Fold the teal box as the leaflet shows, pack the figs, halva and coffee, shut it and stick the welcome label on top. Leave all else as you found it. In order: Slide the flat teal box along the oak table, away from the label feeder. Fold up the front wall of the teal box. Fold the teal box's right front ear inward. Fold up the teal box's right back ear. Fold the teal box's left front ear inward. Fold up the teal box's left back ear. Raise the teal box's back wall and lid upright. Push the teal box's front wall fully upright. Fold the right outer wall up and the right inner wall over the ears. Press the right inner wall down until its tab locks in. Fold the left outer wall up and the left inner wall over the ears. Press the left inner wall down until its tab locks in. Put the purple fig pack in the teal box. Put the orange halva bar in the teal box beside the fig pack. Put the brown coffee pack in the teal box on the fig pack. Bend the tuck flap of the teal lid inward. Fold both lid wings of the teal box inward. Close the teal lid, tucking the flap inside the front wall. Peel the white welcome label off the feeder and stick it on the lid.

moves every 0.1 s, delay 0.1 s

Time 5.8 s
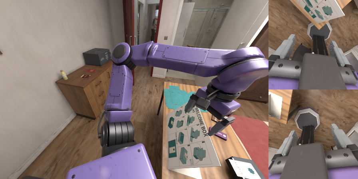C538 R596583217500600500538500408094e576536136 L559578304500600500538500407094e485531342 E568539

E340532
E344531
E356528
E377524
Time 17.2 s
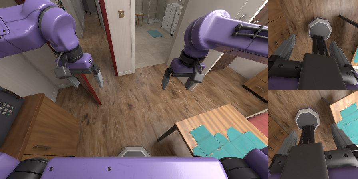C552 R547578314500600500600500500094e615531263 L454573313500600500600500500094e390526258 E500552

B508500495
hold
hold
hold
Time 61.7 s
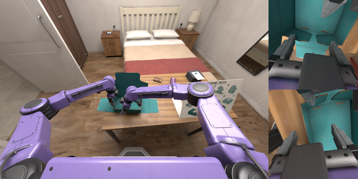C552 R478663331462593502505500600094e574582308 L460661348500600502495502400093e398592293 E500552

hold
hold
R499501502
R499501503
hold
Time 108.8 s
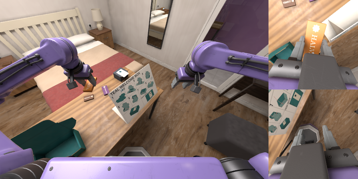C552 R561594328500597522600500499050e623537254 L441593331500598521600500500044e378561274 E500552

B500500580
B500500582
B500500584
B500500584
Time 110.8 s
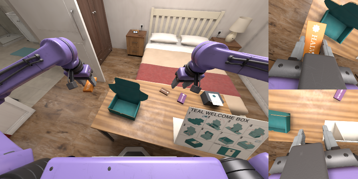C552 R561594328500597522600500499050e622537256 L441593331500598521600500500044e378561272 E500552

R501500499 B501500513
R502500500 L501500501 B500500506
hold
hold
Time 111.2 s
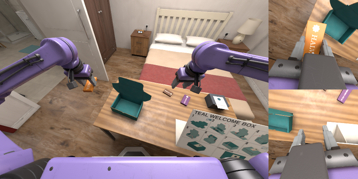C552 R562594328500597522600500499050e622537257 L442593331500598521600500500044e377561270 E500552

hold
hold
hold
R517518508500506500539e509519503 L498522508500504500500
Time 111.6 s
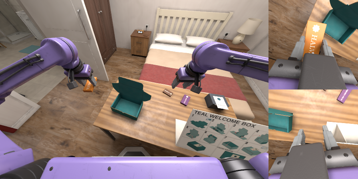C552 R562594328500597522600500499050e622537257 L442593331500598521600500500044e377561271 E500552

R535537516500512500500e515530503 L496544516500509500500
R548552522499517500500e517535502 L495561523500512500500
R552555524499518500500 L495565525500513500500
R551555524500518500500 L494566524501513500500
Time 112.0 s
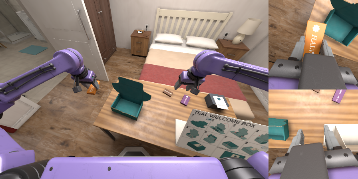C552 R573606333503598521599500485071e626545258 L440607337502598520599500490044e377566271 E500552

R551554523500518500500 L494566523501513500500
R551554522500518499500e504512503 L494565523501513500500e504524507
R552554522500518499500e500512510 L494565524501513500500e506525509
R552555523500518499500e498511515 L494566524501513500500e507525511
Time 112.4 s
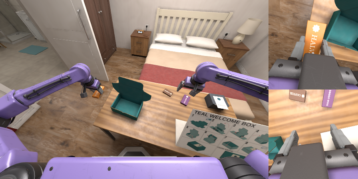C552 R591625341507598520593500464089e629552260 L438630345505598519597500475044e378574273 E500552

R551555524500518500500e496512519 L494562523501512500500e508523510
R549555523500517500500e493512523 L496544515501509500500
R546555521501515500500e491514526
R536556518501511499500e489517528
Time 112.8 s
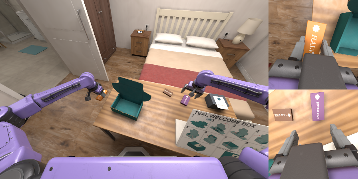C552 R608645349511598516583500445089e627556265 L437650352508598519593500462044e380582276 E500552

R525555514501507499500 L500500500
R513539509
hold
R500504502
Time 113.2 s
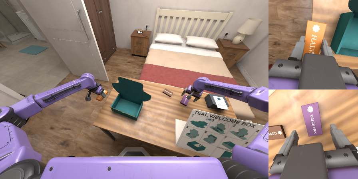C552 R617662353513598515579499438089e623562275 L437650352508598519592500462044e380583276 E500552

R499500500 L499499499
hold
hold
hold
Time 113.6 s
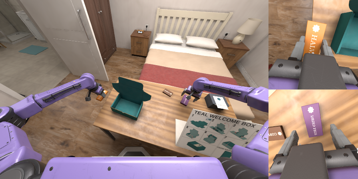C552 R617662354513598516579500438089e623563276 L437650352508598519592500462044e380583277 E500552

hold
R500499499
hold
R500499499
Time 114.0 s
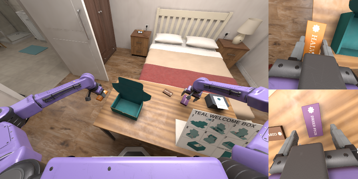C552 R617662354513598516579500438089e623563276 L437650352508598519592500462044e380583277 E500552

hold
hold
R503519503
R506536506500499500500
R506544507
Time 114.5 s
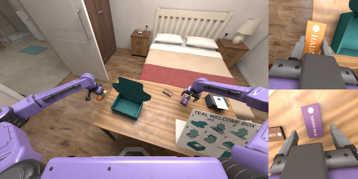C552 R617665354513598516579500438089e623563276 L437650352508598519592500462044e381583277 E500552

R505537507
R503522504
R501510501
hold
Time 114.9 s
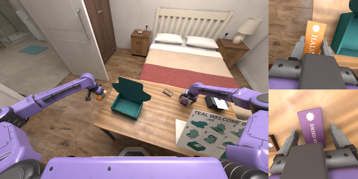C552 R619677356513598516579500439089e618569282 L436650352508598519592500462044e380583276 E500552

hold
hold
R500500500500500500463
hold
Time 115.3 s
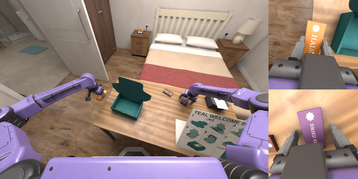C552 R619677356513598516579500439089e618570283 L437650352508598519592500462044e380583277 E500552

R500499500
hold
hold
R500500500500500500496
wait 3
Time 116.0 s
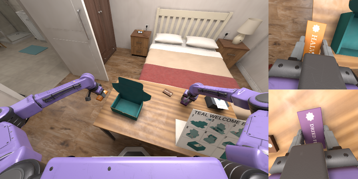C552 R619677356513598516579500439054e618570283 L436650352508598519592500462044e380583277 E500552

hold
R500499499
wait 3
R500479500e508493489
R500458500e512482482
R498439499e515475476
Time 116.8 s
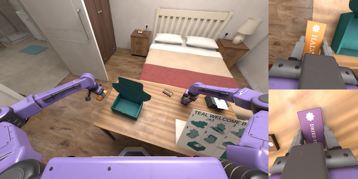C552 R619674356513598516579500439054e619569282 L436650352508598519592500462044e380583276 E500552

R493434496500499500500
R476445489500498500500
R458462481500497500500
R442480474499497500500e502485490
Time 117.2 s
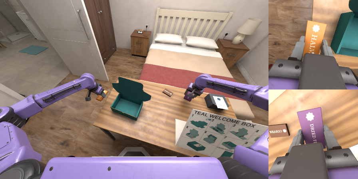C552 R614653354513598517580500440054e624560274 L436650352508598519592500462044e380583277 E500552

R435491471499496500500e498489498
R432497470499496500500
R432499469500495501500
R432500469500495501500e485486515
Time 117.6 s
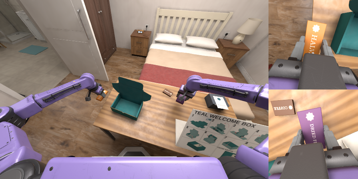C552 R592650345512598517583500444054e623555272 L436650352508598519592500462044e380583277 E500552

R432500469500496501500e480486520
R432500469499496500500e475486525
R432500469499496500500e470486528
R432500469500496501500e465487529
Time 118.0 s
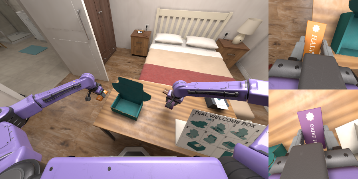C552 R568650334511598518585500448054e617550278 L436650352508598519592500462044e380583277 E500552

R432500469500495501500e460487530
R432500468500496501500e455489531
R432500469500496501500e450491530
R432500475500496501500e445494529
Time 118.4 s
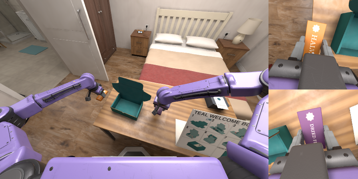C552 R545650323511598519588500452054e603545289 L437650352508598519592500462044e380583277 E500552

R431500484e441499527
R430500500499497501500e441504524
R430500515499496501500e442511521
R431500526500495501500e445516518
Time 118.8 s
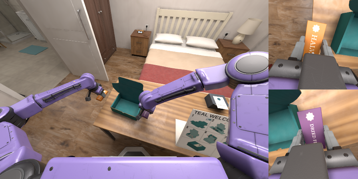C552 R521650319510598519590500456054e583543299 L437650352508598519592500462044e381583277 E500552

R434504530500495501500e448521515
R449521529500495501500e456531514
R466540526e466539512
R484554519e477543510
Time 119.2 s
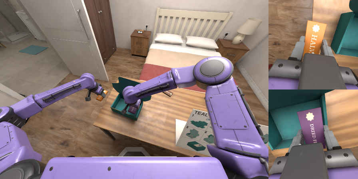C552 R500654329509598518592499461054e565551305 L437650352508598519592500462044e381583277 E500552

R495558513e483544508
R500550507
R502538503
R501523501
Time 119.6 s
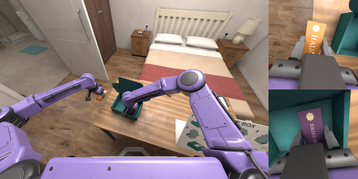C552 R497673333508598518592500462054e557566307 L436651352508598519592500462044e380583276 E500552

hold
hold
hold
R501501500501500500513
hold
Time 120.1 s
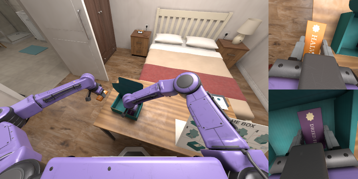C552 R498677333508598519592500462054e556569308 L437651352508598519592500462044e381583277 E500552

hold
hold
R500496500
R500474500e508484499
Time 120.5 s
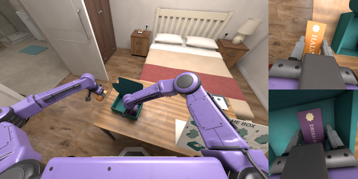C552 R498677333508598520592500462067e556569308 L437651352508598519592500462044e381583277 E500552

R501449500e515468497
R504432500500498500500e522456494
R510430497499494500500e528455491 L504499498
R530450492499484500500e546467490 L524499492
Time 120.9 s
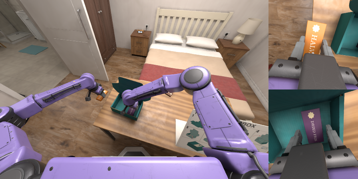C552 R498663333508598520593501462067e560560307 L437650352508598519592500462044e381583276 E500552

R551473487500474500500e565480487 L547500485
R568491487500469499500e577494483 L564499480
R574498489500469500500e580502476 L570499478
R575501494499474500500e581506468 L570500477
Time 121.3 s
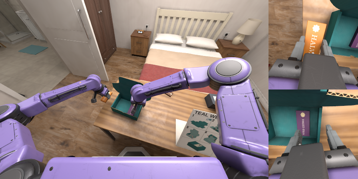C552 R513650330502598521599500487067e581551303 L450650348508598519592500462044e385584281 E500552

R574501500500478500500e574510462 L566506479
R572501511500482499500e564512460 L553523487
R570501523500484499500e554515461 L538542497
R565501535500484499500e540517468 L522555503
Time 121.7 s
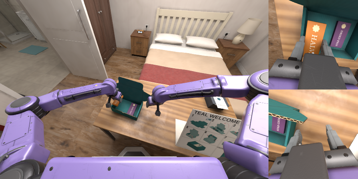C552 R538650330496598521599501516067e607553291 L472653341508598519592500462044e395586292 E500552

R561502544500482499500e527517477 L510557505
R555501550500479499500e516516487 L502550504
R552500553500477499500e507515496 L499538502
R551500554500476499500e501516503 L498522500
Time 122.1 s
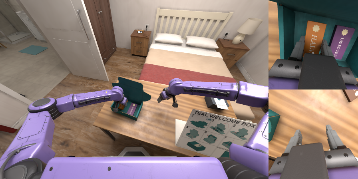C552 R560651344492598519593501536067e618559281 L478671342508598519592500462044e402595294 E500552

R551501555501475500500e495517510 L499510500
R550503555501475500500e490520515
R546508553501476500500
R533523543501482499500
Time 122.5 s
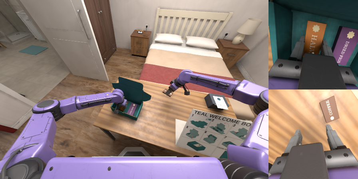C552 R578651363486598516578501562067e617565284 L478676343508598519592500462044e403598294 E500552

R518536530501488499500
R506532516
R501518508
hold
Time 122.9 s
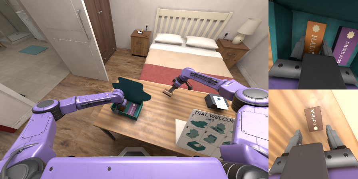C552 R587660375484598513567501575067e610574292 L478676342508598519592500462044e403597294 E500552

hold
R500501500500500500500
hold
hold
hold
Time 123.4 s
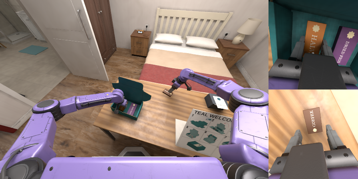C552 R587662376484598514566500575067e609575292 L478676343508598520592500462044e403598294 E500552

hold
hold
R500501502
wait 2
R499500500
hold
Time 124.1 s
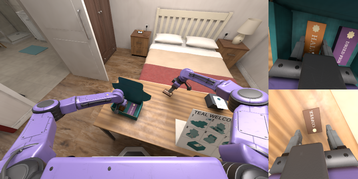C552 R587662376484598514566500575067e609575293 L478676343508598520592500462044e403598294 E500552

hold
R497519503500500500522 L499503500500500500512
R494537506 L499499500
R492545506 L499478501
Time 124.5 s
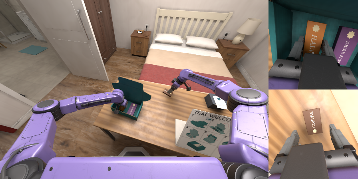C552 R586665376484598514566500575089e608576293 L478677342508598520592500462056e403598294 E500552

R493537506 L499451501
R496522503 L498432500499500500500e488469502
L495427498498500500500e487468500
L487428498495500500500e484468496
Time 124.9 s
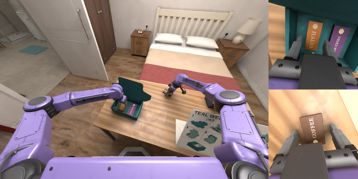C552 R584677378484598514566500575089e602584296 L478660342508598519592500462056e400591294 E500552

L478430497492500499500e483468493
Re501502499 L472431497489500499500e481467491
L471432496488501499500e485467491
Re501500499 L476431500488501500500e495466497
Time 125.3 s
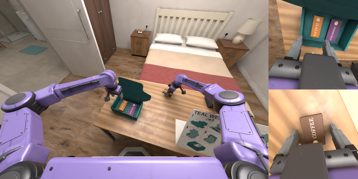C552 R584677378484598514566500575089e601584296 L470636341509599511592495462056e394580292 E500552

L487432506487501502500e508464506
L506439517487501505500e532464522
L526447527487501509500e558462534
L540457534488501511500e578463537
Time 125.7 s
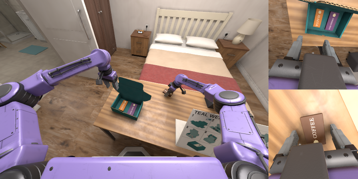C552 R584677378484598514566500575089e602584297 L468614345507600496592492462056e396568294 E500552

L546464536488501512500e592468532
L547481533489500510500e595483524
L544498527490500508500e592499515
L530506517493500505500
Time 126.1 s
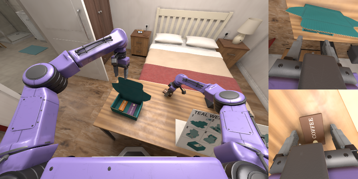C552 R584677378484598514566500575089e601584296 L483603357493598480592499462056e425557305 E500552

hold
L503503502
hold
hold
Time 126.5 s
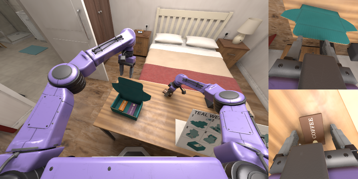C552 R584677378484598514566500575089e601584296 L488604360490596476592500462056e443558307 E500552

L500500500
hold
hold
hold
